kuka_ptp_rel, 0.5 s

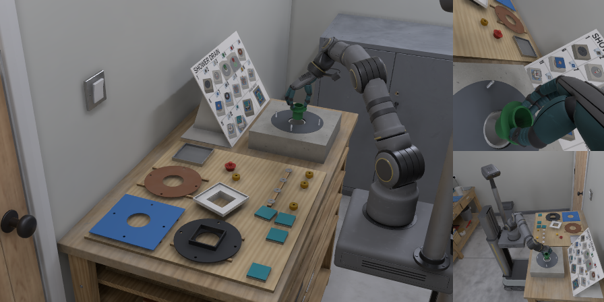R joints 42 37 -23 68 52 82 -100, 417 -344 132, 0 1 -100, 87 49 0, 29, tips 12 17 104, 18 59 105, 3 59 104. Torso joints 508. Base. Camera 64 1360 947, 29 -81 -50, -94 -35 2

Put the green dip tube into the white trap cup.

PTP_REL {A1 -0.22, A2 0.09, A3 -0.35, A4 0.53, A5 0.43, A6 -0.39, A7 -0.13}
GRIP(14.6)
